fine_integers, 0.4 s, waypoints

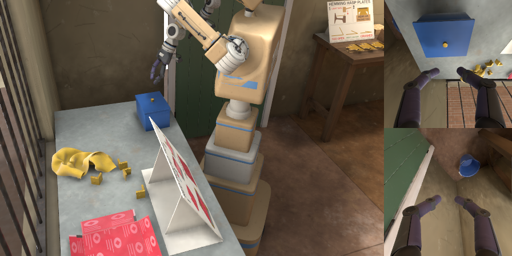R 396 -396 240, 48 0 -88, 4 100 2, 26, tips 0 -22 146, 0 21 147. L 385 159 235, 33 29 -90, -66 75 1, 35, tips 0 26 146, 0 -25 147. Base. Camera -209 1472 1018, 23 -77 -59, -95 -32 5
39625,-39625,24017,603,26427,158,2650,0,-2190,14641,0,2120,14685,38536,15922,23497,-9555,25349,2298,3472,0,2620,14612,0,-2512,14681,0,0,0

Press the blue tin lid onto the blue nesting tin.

done
